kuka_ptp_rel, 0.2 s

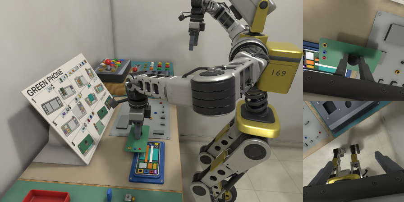R joints 125 50 -90 125 -57 98 -103, 299 -165 271, 0 0 -100, 0 -100 0, 110. L joints 105 77 -118 113 88 -76 53, 375 364 46, 1 0 -100, 30 -95 0, 28. Torso joints 412. Base. Camera 118 894 496, 32 -82 -47, -93 -37 2

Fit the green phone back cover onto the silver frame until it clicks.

L: PTP_REL {A1 0.46, A2 8.66, A3 0.56, A4 3.25, A5 -2.21, A6 -2.33, A7 -4.69}
L: GRIP(19.0)
